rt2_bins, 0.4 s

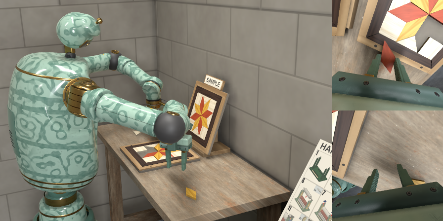R 400 -231 851, 0 1 -100, 69 -72 0, 47. L 458 129 858, 1 0 -100, -97 -23 -1, 34. Base. Camera -174 -1552 1512, 36 88 -30, 92 -39 -3

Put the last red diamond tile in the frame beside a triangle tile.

0 124 56 125 129 128 173 145 95 78 121 127 129 98 200 128 128 128
